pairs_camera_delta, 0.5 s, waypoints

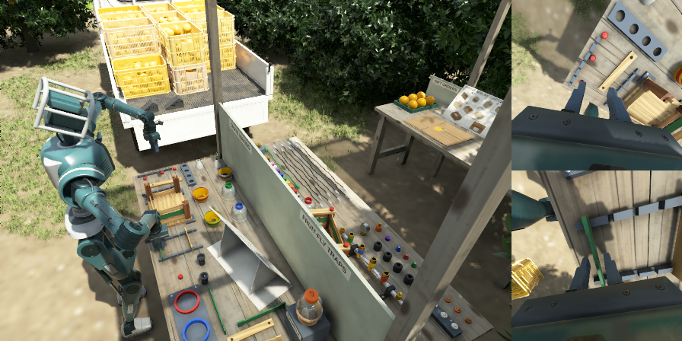R -470 373 1592, 0 79 61, 91 -24 32, 26. L -605 -133 1954, 0 79 61, 72 42 -55, 40. Base. Camera 1297, 0 -79 -61

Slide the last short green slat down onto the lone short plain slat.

R: position x=+0 y=+1 z=+1 rotation rx=+0.1 ry=+0.0 rz=+0.0 grip=-26 | L: position x=+0 y=+0 z=+0 | base forward=+0 left=+0 turn_left=+0.0
